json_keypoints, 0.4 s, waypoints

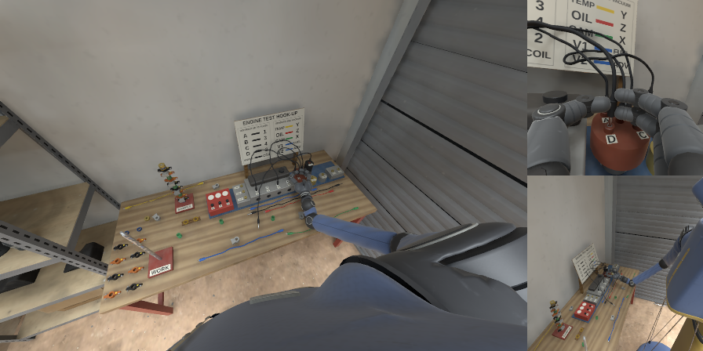R 808 -519 141, 97 -26 5, -26 -96 7, 4, tips 0 -18 158, 15 8 161, -15 10 161. Base. Camera 129 -34 1012, 62 -21 -75, -33 -94 0
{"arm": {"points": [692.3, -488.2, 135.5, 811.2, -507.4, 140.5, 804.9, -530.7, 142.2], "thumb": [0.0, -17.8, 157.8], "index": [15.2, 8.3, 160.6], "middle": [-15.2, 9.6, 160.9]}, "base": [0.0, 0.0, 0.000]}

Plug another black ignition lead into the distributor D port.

{"arm": {"points": [692.3, -487.8, 130.9, 810.7, -509.1, 135.9, 805.5, -528.4, 137.2], "thumb": [0.0, -1.9, 148.8], "index": [15.2, -5.4, 152.0], "middle": [-15.2, -5.1, 151.9]}, "base": [0.0, 0.1, 0.000]}
